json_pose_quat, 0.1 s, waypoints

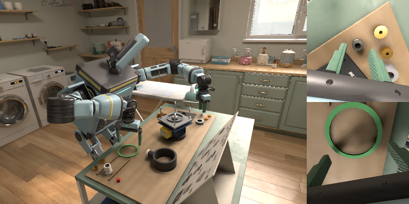R 368 -208 56, -3 -6 -100, -96 -27 4, 107. L 590 325 59, 0 1 -100, 71 -70 -1, 41. Base. Camera 931 -845 633, -49 78 -39, 86 52 -5
{"right": {"position": [0.368, -0.208, 0.056], "rotation": [0.030, 0.798, -0.601, 0.007], "gripper": 0.107}, "left": {"position": [0.590, 0.325, 0.059], "rotation": [0.004, -0.922, -0.387, -0.002], "gripper": 0.041}, "base": [0.000, 0.000, 0.000]}

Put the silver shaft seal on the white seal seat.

{"right": {"position": [0.368, -0.207, 0.055], "rotation": [0.029, 0.801, -0.597, 0.006]}, "left": {"position": [0.589, 0.322, 0.031]}}
